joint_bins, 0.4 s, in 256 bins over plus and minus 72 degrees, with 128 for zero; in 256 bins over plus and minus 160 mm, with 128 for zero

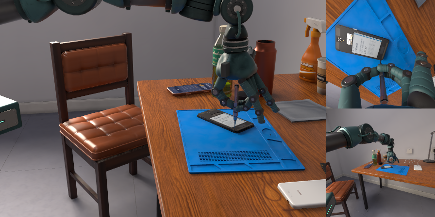R joints -37 70 34 5 73 29, 674 484 67, 7 2 -100, 100 6 7, 0, tips 0 -11 129, 35 89 140, 12 0 127, -12 12 133, -35 78 145. Camera 1051 -299 404, -57 73 -37, 79 61 -1

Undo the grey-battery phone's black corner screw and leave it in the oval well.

128 129 126 133 129 203 1 128 128 128 128 128 128 128 128 128 128 128 128 128 128 128
